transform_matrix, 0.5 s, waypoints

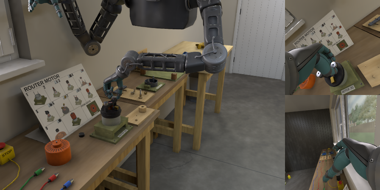R 475 -318 1426, 56 55 -62, 83 -40 39, 96, tips 15 -12 123, 21 106 124, 4 106 125, -13 107 122. L 346 -86 1025, 0 0 -100, -2 100 0, 26, tips 15 -27 124, 24 -67 125, 6 -67 126, -10 -41 66. Base. Camera 1327 596 1548, -81 -43 -40, -47 88 -1
right matrix: 0.029 0.828 0.560 0.475 0.732 -0.399 0.552 -0.318 0.680 0.394 -0.618 1.426; gripper: 0.096; thumb: 0.015 -0.012 0.123; index: 0.021 0.106 0.124; middle: 0.004 0.106 0.125; ring: -0.013 0.107 0.122
left matrix: -1.000 -0.023 0.002 0.346 -0.023 1.000 0.001 -0.086 -0.002 0.001 -1.000 1.025; gripper: 0.026; thumb: 0.015 -0.027 0.124; index: 0.024 -0.067 0.125; middle: 0.006 -0.067 0.126; ring: -0.010 -0.041 0.066
base: 0.000 0.000 0.000

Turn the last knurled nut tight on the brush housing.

right matrix: 0.029 0.828 0.560 0.475 0.732 -0.399 0.552 -0.318 0.680 0.394 -0.618 1.425
left matrix: -0.466 -0.885 -0.001 0.346 -0.885 0.466 -0.004 -0.087 0.004 -0.001 -1.000 1.025; index: 0.024 -0.066 0.125; middle: 0.006 -0.068 0.126; ring: -0.010 -0.041 0.065
